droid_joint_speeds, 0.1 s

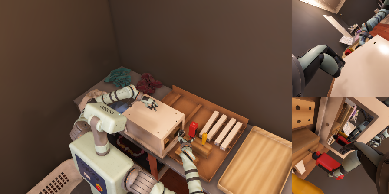R joints 24 53 -25 121 45 -30 -54, 540 -171 179, 96 2 -27, -3 100 0, 72, tips 13 -3 104, 18 81 105, 3 81 105. L joints 60 54 -32 109 110 -59 0, 507 60 296, 16 -44 -88, -29 83 -47, 0, tips 18 -37 67, 14 -40 105, 5 -37 62. Torso joints 220. Base. Camera -223 -627 1373, 50 52 -69, 65 -75 -9

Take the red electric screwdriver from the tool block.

[0.07, 0.00, -0.06, -0.10, 0.02, 0.06, -0.04, 0.11, 0.000, 0.000, 0.000, 0.000, 0.000, 0.000, 0.000, 0.000, 0.000, 0.00, 0.00, 0.00, 0.01, 0.00, 0.00, 0.01, 1.00, 0.000, 0.000, 0.000, 0.000, 0.000, 0.000, 0.000, 0.000, 0.000, 0.000, 0.000, 0.000, 0.00]
